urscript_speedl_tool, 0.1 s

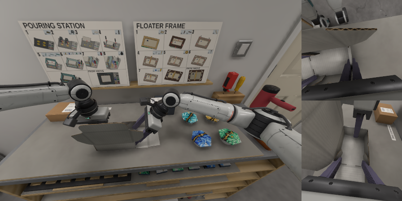R -78 416 301, -60 80 -4, -7 0 100, 80. L -238 424 295, 0 100 1, -100 0 -7, 6. Base. Head -12 35. Camera 1290, 0 58 81, 100 0 0

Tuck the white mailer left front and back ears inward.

speedl(in_tool([-0.040, -0.001, -0.035, -0.01, -0.35, -0.01]), a=5) # right
rq_move(94) # right
speedl(in_tool([0.000, 0.000, 0.000, 0.00, 0.00, 0.00]), a=5) # left
rq_move(244) # left
set_base([0.000, 0.000, 0.00])
set_head([0.00, 0.00])
